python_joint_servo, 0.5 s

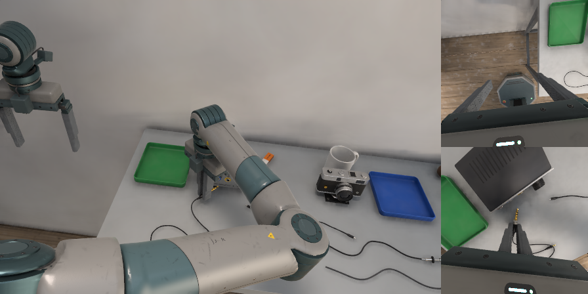R joints 50 63 -51 106 -106 98 -97, 543 -437 41, 0 0 -100, -72 -69 0, 11. L joints 108 11 -100 103 -74 81 -91, 521 -42 208, 0 0 -100, 0 -100 0, 128. Torso joints 674. Base. Camera -77 -462 776, 75 -1 -67, 5 -100 7
right.servo_j([0.881, 1.098, -0.882, 1.859, -1.843, 1.702, -1.701])
right.gripper.move(0.011)
left.servo_j([1.883, 0.198, -1.740, 1.795, -1.294, 1.405, -1.592])
left.gripper.move(0.128)
torso.move(0.674)
base.move(0.000, 0.000, 0.000)

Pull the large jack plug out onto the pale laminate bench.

right.servo_j([0.867, 1.022, -0.849, 1.855, -1.877, 1.751, -1.032])
right.gripper.move(0.000)
